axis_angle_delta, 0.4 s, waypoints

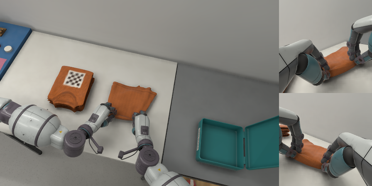R 679 -353 32, 48 25 -84, 87 -4 49, 0, tips 22 53 151, 30 69 154, 6 66 152. L 687 -238 33, 45 -33 -83, -86 9 -50, 0, tips 23 -50 152, 29 -70 155, 6 -68 154. Base. Camera 311 -360 986, 48 1 -88, 15 -99 7

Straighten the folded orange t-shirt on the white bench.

right position: 1.0 -0.1 -0.1; thumb: 0.3 1.8 -0.8; index: -0.1 -1.5 -0.6; middle: 0.1 -0.3 -0.2
left position: 1.0 -0.1 -0.1; thumb: 0.2 -2.0 -0.8; index: 0.0 1.8 -0.7; middle: 0.0 0.6 -0.3
base: 0.0 0.0 0.0
